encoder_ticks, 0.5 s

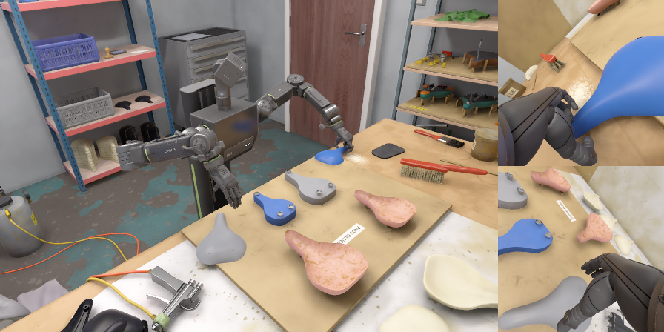R joints 159 76 -137 112 100 -81 24, 433 -357 180, -20 -3 -98, 97 13 -20, 81, tips 13 -10 103, 18 89 104, 3 90 105, -11 90 102, -24 88 86. L joints 40 103 -52 121 75 -40 30, 428 422 11, 2 -1 -100, -100 3 -2, 32, tips 13 -9 91, 13 -70 91, 5 -37 63, -8 -34 56, -18 -33 50. Torso joints 594. Base. Camera 1139 -937 831, -61 60 -51, 72 69 -6
3861,2914,489,3321,3190,1124,2322,81,13,-10,103,18,89,104,3,90,105,-11,90,102,-24,88,86,2505,3221,1457,3424,2905,1590,2386,32,13,-9,91,13,-70,91,5,-37,63,-8,-34,56,-18,-33,50,594,0,0,2048

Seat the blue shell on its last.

3861,2914,489,3321,3190,1124,2322,81,13,-10,103,18,89,104,3,90,105,-11,90,102,-24,88,86,2505,3220,1457,3424,2905,1590,2385,20,14,-16,90,14,-60,91,5,-37,63,-8,-34,55,-18,-33,50,594,0,0,2048
